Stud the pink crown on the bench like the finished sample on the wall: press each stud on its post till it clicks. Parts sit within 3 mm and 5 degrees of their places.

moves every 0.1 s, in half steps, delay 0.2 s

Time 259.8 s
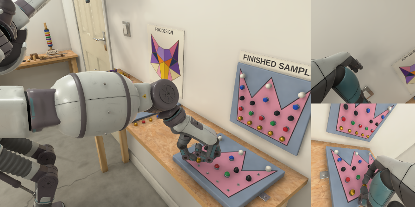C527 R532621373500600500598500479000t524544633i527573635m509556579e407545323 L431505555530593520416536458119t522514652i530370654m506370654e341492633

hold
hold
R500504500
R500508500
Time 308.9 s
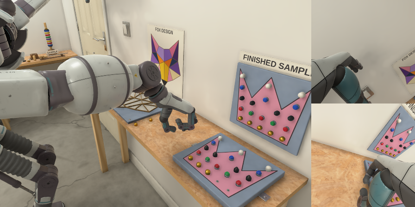C527 R517616413500600499599500512007t524539633i526578635m509554593e414540326 L431505555530593520416536458119t522514652i530370654m506370654e340491633

R442502591500486502500
R444504587502486502500
R449508578502486502500
R457510566500490502500
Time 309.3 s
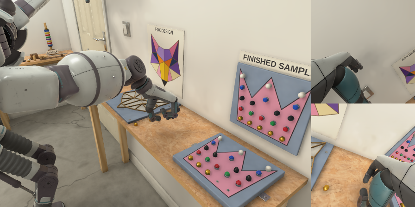C527 R504616433500600500597500523007t524539633i526578635m509554593e420540330 L431505555530593520416536458119t522514652i530370654m506370654e340491633

R468510549500492500500
R475510535502494500500
R487504519
R496500506
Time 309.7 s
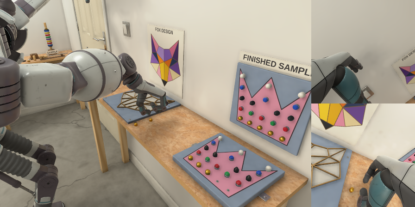C527 R495619447500600500595500530007t524539633i526578635m509554593e426541334 L431505555530593520416536458119t522514652i530370654m506370654e340491633

hold
hold
R498520506
R496540510
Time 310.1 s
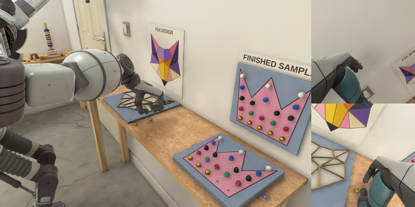C527 R494619448500600500595500531007t524539633i526578635m509554593e426541334 L431505555530593520416536458119t522514652i530370654m506370654e340491633

R496542508e519500513
R498534502
R500522500500498500500
R498518500t500502500i500498500
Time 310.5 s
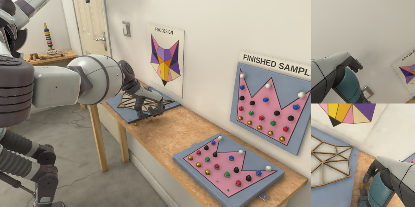C527 R494627449500600500595500530007t524539633i526578635m509554593e429541336 L431505555530593520416536458119t522514652i530370654m506370654e340491633

R500508500t500505500i501495500
R500506500t500505500
Rt500504500i501495500
Rt500498500i499500500
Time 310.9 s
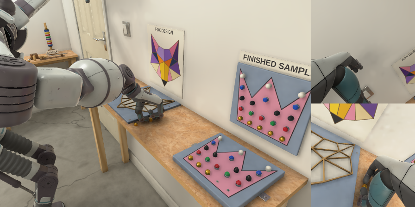C527 R494629449500600500595500531001t524543633i527574635m509554593e430541337 L431505555530593520416536458119t522514652i530370654m506370654e340491633

Rt500502498i500496498m500500499
Rt501506496i501493496m500499496
R500498500t501510495i502490495
R500486500t501508496i501492496m500500496
R502472498500502500500t501506498i501494498m500500496
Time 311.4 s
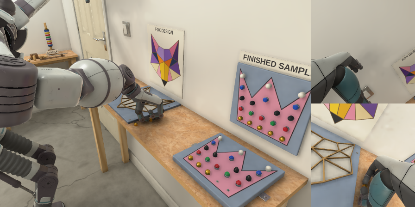C527 R494629449500600500595500531000t524543633i527573635m509554590e430541337 L431505555530593520416536458119t522514652i530370654m506370654e340491633

R509458486t501504499i501495498m500500496
R517452471500504500500m500500496
R530460445500510500500m500500496
R541478422498514500500m500500496
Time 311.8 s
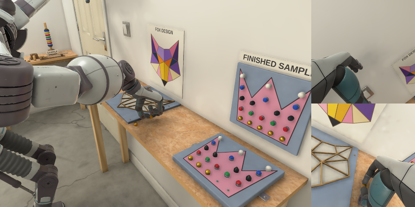C527 R495622447500600500595500530000t524543633i527572636m509554585e426540334 L431505555530593520416535458119t522514652i530370654m506370654e340491633

R548490410500514500500
R550498406500514500500t501505498m500501497
R550500406500516500500
R550500406498516500500t501506498i501494497m500502498
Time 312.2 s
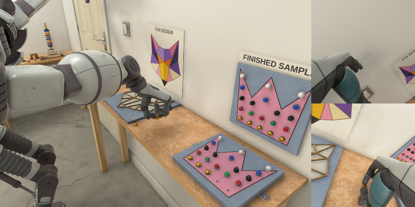C527 R504618430500600500598500521000t524543633i527572636m509554581e417540328 L431505555530593520416536458119t522514652i530370654m506370654e340491633

R550500406498516500500t501507497e469506485
R550500408500516498500t501508497i501492496e474506489
R550500406500516498500t501507497i501493496e478502491
R550498406500516498500t501506498i501494497e484498495
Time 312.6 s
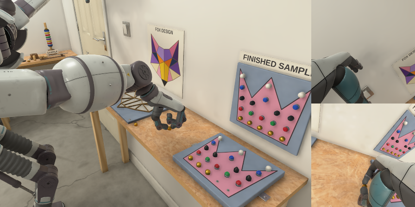C527 R515618410499600500600501509001t524543633i527572636m509556578e410540324 L431505555530593520416535458119t522514652i530370654m506370654e341492633

R548502406498514500500t501507497i501493496e488500497
R550500406498514500500t501508497i501492496e494502498
R550500408500516500500t502509496i502491495e498500498
R550500408500516498500t502510495i502490494e500502502
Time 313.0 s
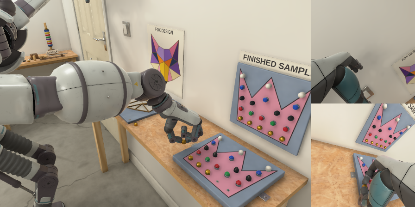C527 R526618389499600500600501498001t524543633i527572636m509556578e408540323 L431505555530593520416536458119t522514652i530370654m506370654e340491633

R548498410498516498500
R544500416498514498500t502511495i502489494
R539506428498512498500
R532510445498510500500
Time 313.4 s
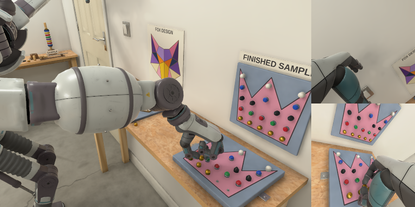C527 R537618369499600501599501486001t524543633i527572635m509556578e409540324 L431505555530593520416536458119t522514652i530370654m506370654e340492633

R520516463498506500500
R511518479i502490495
R504512492500502498500t502509496i502491495
Rt501506498i501494497
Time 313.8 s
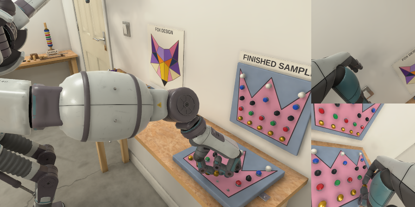C527 R542621358499600500598501480001t524543633i527572635m509556578e411540325 L431505555530593520416536458119t522514652i530370654m506370654e340492633

Rt501505498
hold
hold
R502504500
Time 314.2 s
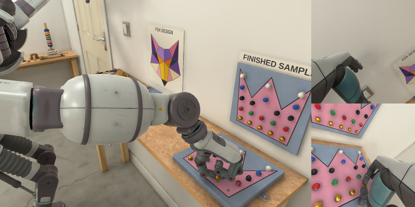C527 R543621357500600500598500479001t524543633i527572636m509556578e411540325 L431505555530593520416536458119t522514652i530370654m506370654e340492633

R502506500
R500510502
R498514502
R500510500
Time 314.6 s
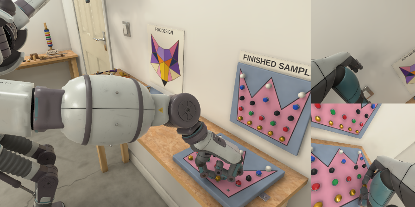C527 R543623357500600500598500479001t524543633i527572636m509556578e412540325 L431505555530593520416536458119t522514652i530370654m506370654e340492633

Rt501506498
R500502500t501505498
hold
hold
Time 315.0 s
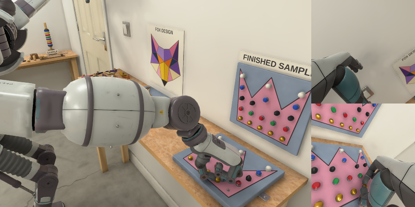C527 R543624357500600500598500479001t524543633i527572636m509556578e412540325 L431505555530593520416536458119t522514652i530370654m506370654e340492633

hold
R500500500t500503499i500497499
R500498500t500501500i500499500
Rt500499500i500501500
hold
Rt500498500i500502500
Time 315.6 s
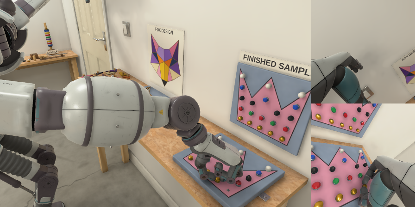C527 R543624357500600500598500479001t524543633i527572636m509556578e412540325 L431505555530593520416536458119t522514652i530370654m506370654e340492633

Rt500498500
R500498500t500496500i499504500
R500496500i499504500m500499506
R500492500m500498509
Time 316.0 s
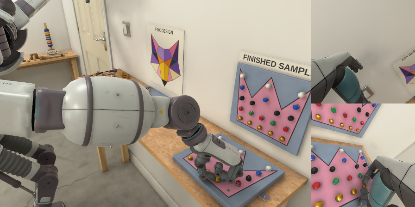C527 R543624357500600500598500479004t524541633i527575636m509556578e412540325 L431505555530593520416536458119t522514652i530370654m506370654e340492633

R500486500t500504500i500497500m500499513
R500482498t500507500i501494500
R500484498
R500490496i501494500
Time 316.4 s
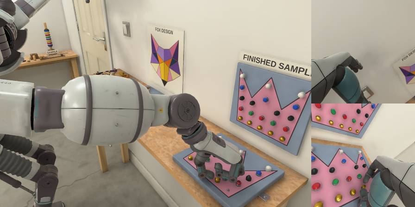C527 R543621357500600500598500479005t524540633i526576636m509554590e411540325 L431505555530593520416536458119t522514652i530370654m506370654e340492633

R500496496t500502500i500494500
Rt500503500i500494500
R500502500t500503500
R500504500t500504500
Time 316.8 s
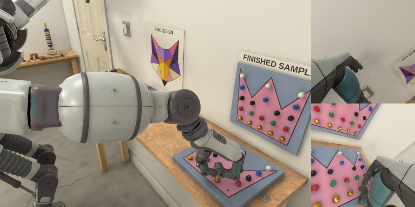C527 R543619356500600500598500479000t524546633i527568636m509555592e411540325 L431505555530593520416536458119t522514652i530370654m506370654e340492633

R500506500t500504499i500499499
R500510500t501501499i501497499
R498516500t501501498i501497498m500500498
R498522500m500499496
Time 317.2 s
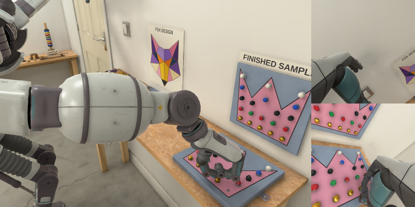C527 R543620356500600500598500479000t524549633i528566636m509555592e411540325 L431505555530593520416536458119t522514652i530370654m506370654e340492633

R498528500
R498534500t500504499i500496499m500500496
R498540500t501507498i501493498m500500496
R498540500t501508498m500500496
